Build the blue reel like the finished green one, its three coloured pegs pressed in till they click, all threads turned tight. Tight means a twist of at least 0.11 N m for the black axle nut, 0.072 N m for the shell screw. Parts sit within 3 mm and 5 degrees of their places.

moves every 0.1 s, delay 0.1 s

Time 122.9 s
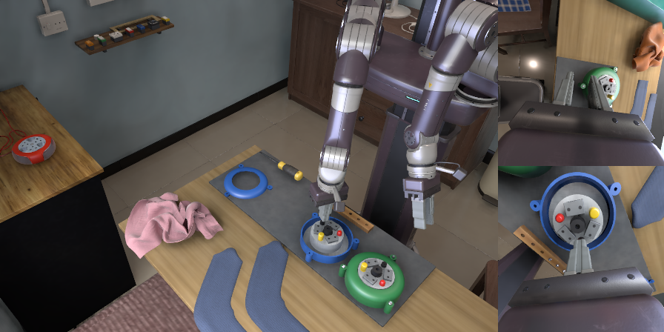C542 R558725447500600500405500468000e568606478 L619706424512585449425475439029e623588462

R500506501
R500507501
R500508501
R500510502
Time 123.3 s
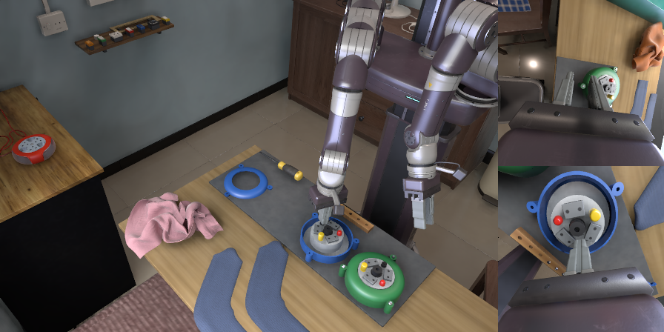C542 R558728446500600500405500468000e568609478 L619705424512585449425474439029e623588462

R500510501
R500509501
R500502501
R500496501
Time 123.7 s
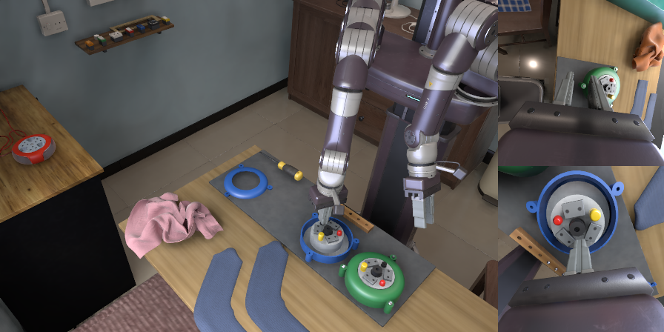C542 R558728447500600500405500468000e568609478 L619706425512585449425474439029e623588462

R500495501
hold
hold
R501498502
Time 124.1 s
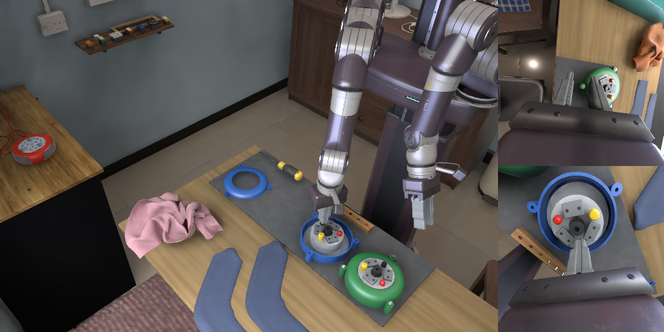C542 R558727446500600500405500468000e568608478 L619706424512585449425475439029e623588462

R500498501
R500494501
R498490503
R491486513500501500500
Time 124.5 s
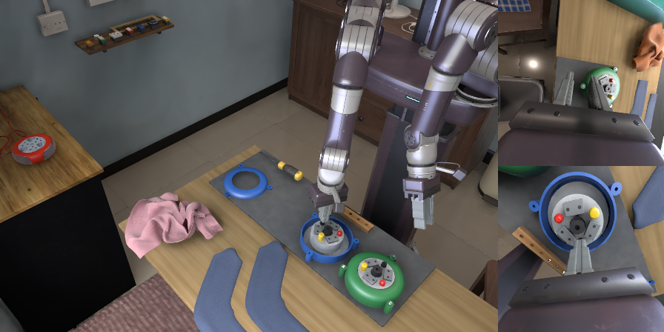C542 R558725447500600500405500468000e568606478 L619706424512585449425475439029e623588462

R481486526500501500529
R472491537500502500500
R466497544
R465501547500502500500
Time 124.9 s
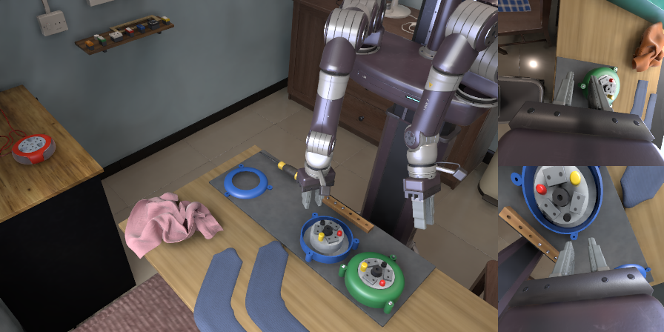C542 R546721461500600500404500471029e557598484 L619706424512585449425475439029e623588462

R465503547500502500500
R464505547500502500500
R465506547
R465507546500502500500
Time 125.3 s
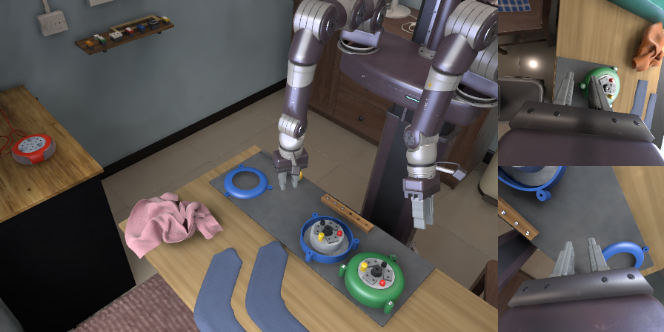C542 R530723482500600499404500473029e541598495 L619706424512585449425475439029e623588462

R465509547
R465510547501502501500
R465510546
R465511545500501500500
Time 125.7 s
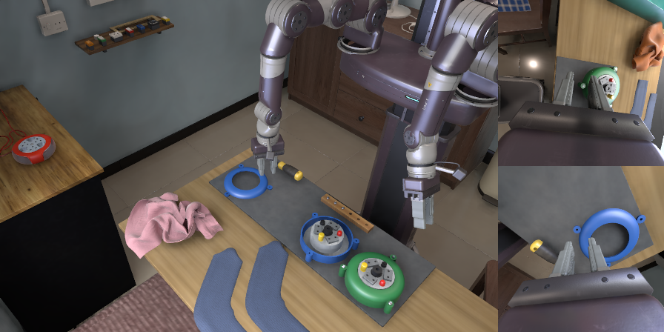C542 R516727500500600500403500476029e529601506 L619706424512585449425475439029e623588462

R466513545500502500500
R468514542
R471514537500501501500
R478512528
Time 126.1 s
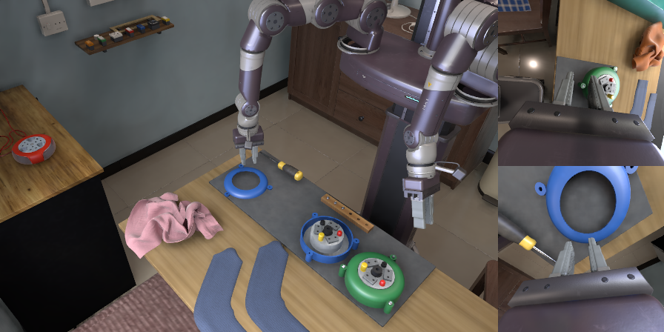C542 R502733518501600499402501478029e518607523 L619705424512585449425475439029e623588462

R486509519
R494504510
R499501503
hold
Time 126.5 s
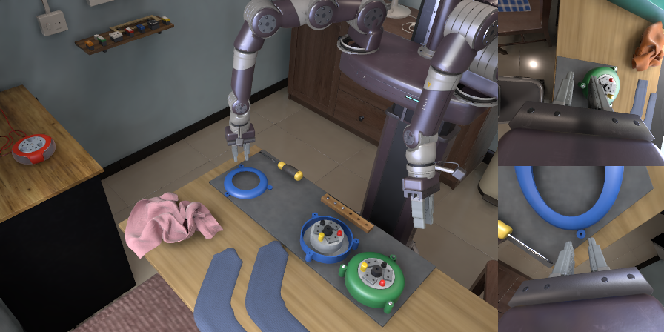C542 R496737525500600499402500478029e514612531 L619705424512585449425475439029e623588462

hold
hold
hold
hold
R502499499
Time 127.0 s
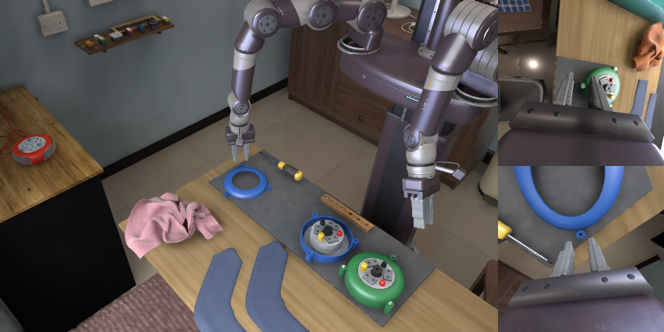C542 R496737525500600500402500478029e514612531 L619706424512585449425475439029e623588462

hold
hold
hold
hold
R500501499
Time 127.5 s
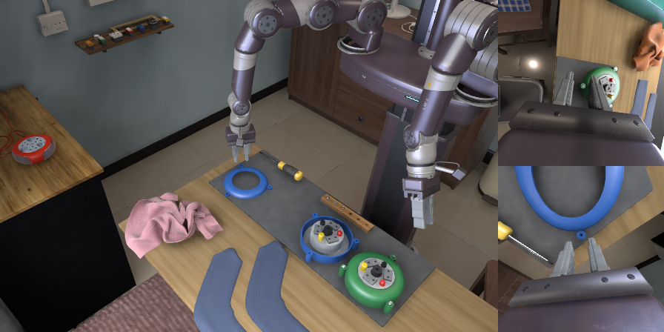C542 R496737525500600500402500478029e514612531 L619706424512585449425475439029e623588462

R500503498
R501504497
R501504498500499501500
R501504499
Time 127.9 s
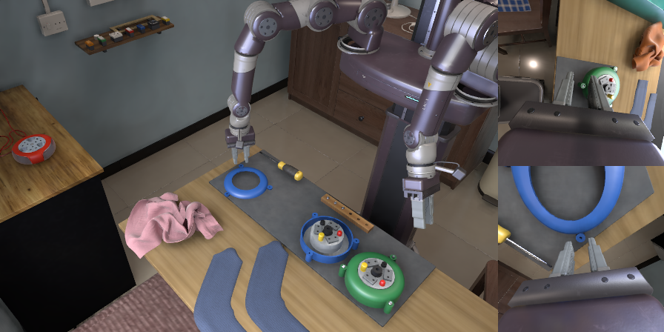C542 R496739524500600500403500478029e514614530 L619706424512585449425475439029e623588462

R501504499
R501504499
R501504500
R501504500
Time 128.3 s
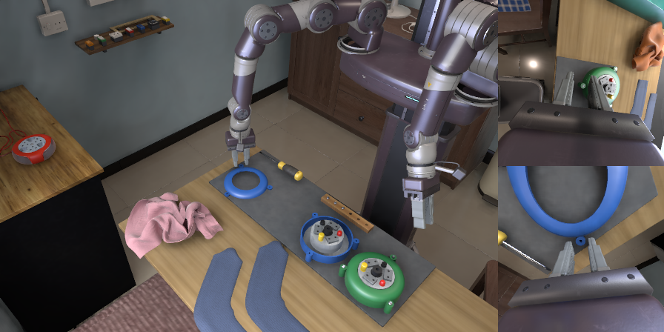C542 R496741524500600500403499477029e514616530 L619706424512585449425475439029e623588462

R501504500
R500504500
R500503500
R501499500
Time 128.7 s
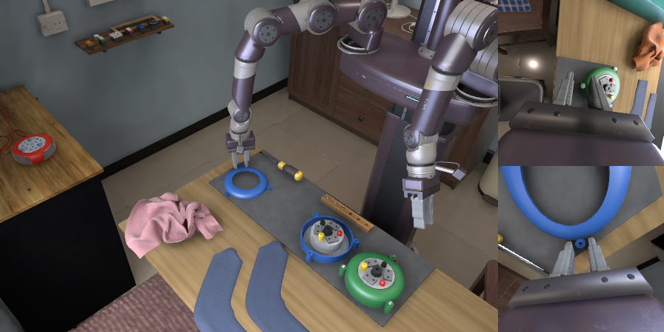C542 R496743523499600500403499477029e514618530 L619705424512585449425475439029e623588462

hold
hold
hold
hold
hold
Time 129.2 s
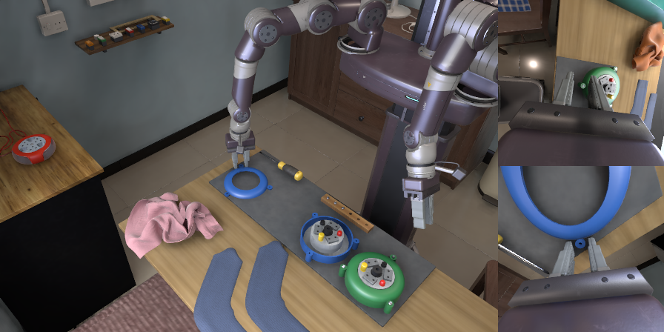C542 R496743523499600500403499477029e514618529 L619706424512585449425475439029e623588462

R501499501500500500477
hold
hold
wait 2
R501496500
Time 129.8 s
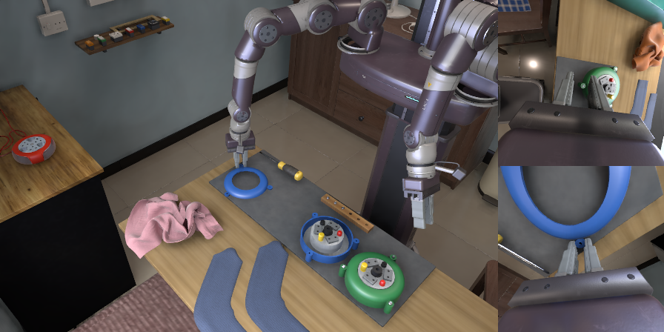C542 R496743524499600500403499477017e514618530 L619706424512585449425475439029e623588462

R501491500
R505481496
R511470491
R521467482501499500500
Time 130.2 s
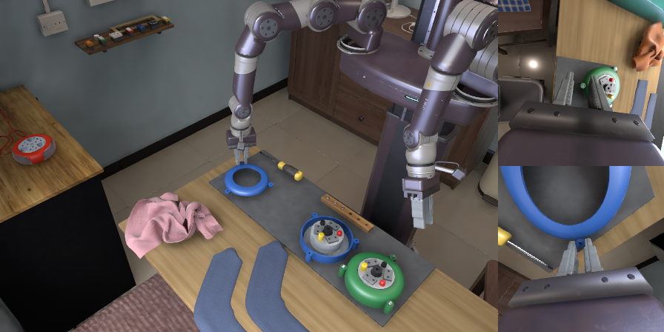C542 R497737522499600499403499478017e515614529 L619705425513585449425475439029e623588462

R533470472501498499500
R540476465500498499500
R543481463500498499500
R544487463500497499500
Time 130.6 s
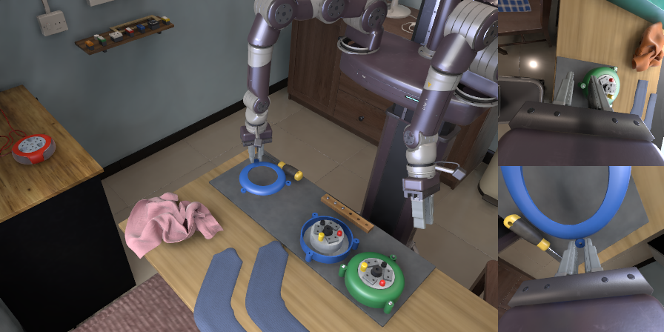C542 R514724507499600500403499475017e525598514 L619706424513585449425475439029e623588462

R544491462
R544494462501498500500
R544496461501497500500
R542498462
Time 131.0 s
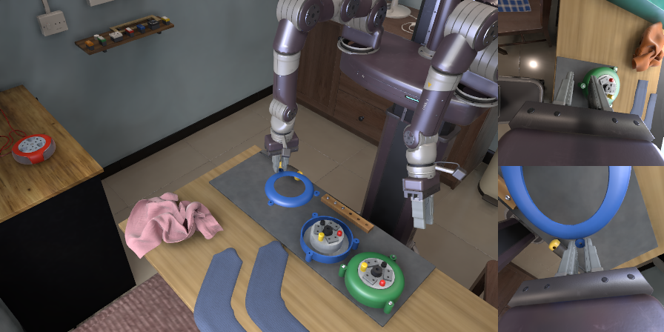C542 R534721491500600500404500471017e540595497 L619706424513585449425475439029e623588462

R537501464500499500500
R530503470500499500500
R521504478500499500500
R512503487
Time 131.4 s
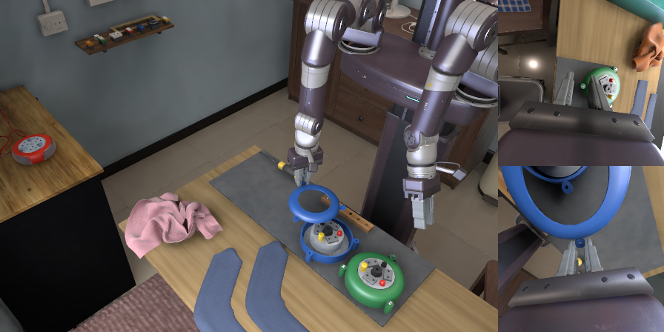C542 R547723478500600500405500469017e552596487 L619706424512585449425475439029e623588462

R505501495
hold
R500499500
hold
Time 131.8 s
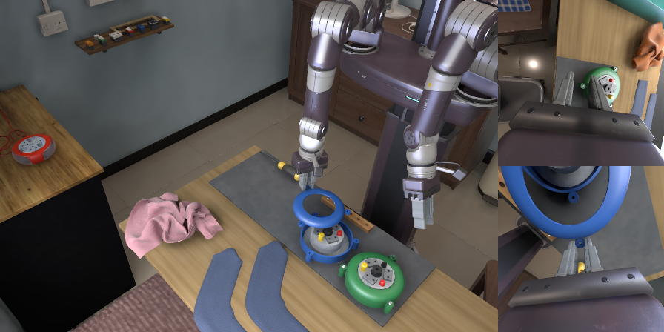C542 R549723477500600500405500470017e554597486 L619706424512585449425475439029e623588462

hold
R501499499
R503499490
R507499480500499500500
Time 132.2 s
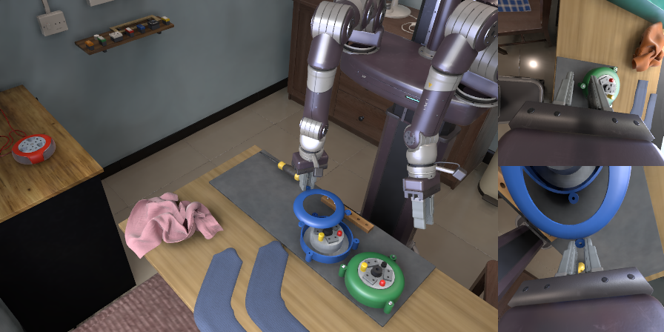C542 R549723476500600500405501470017e554597486 L619706424512585449425475439029e623588462

R509499473
R511500470
R509504475
R506509483499499500500
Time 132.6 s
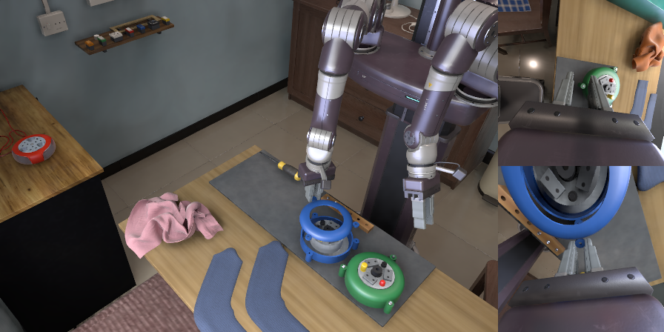C542 R553724463500600501405501469017e561600482 L619706424512585449425475439029e623588462

R503513492
R501514499
R500508501
hold
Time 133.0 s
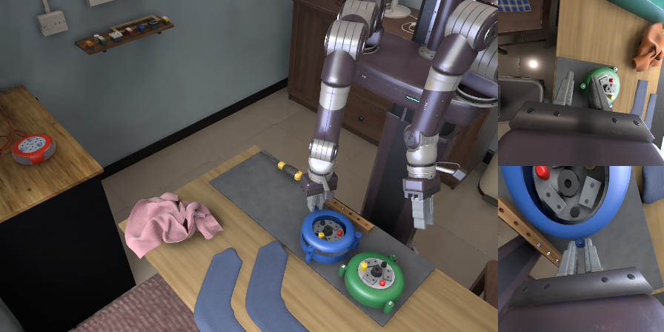C542 R554730460500600500405500468017e562606480 L619706424512585449425475439029e623588462

hold
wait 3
R500500502
hold
hold
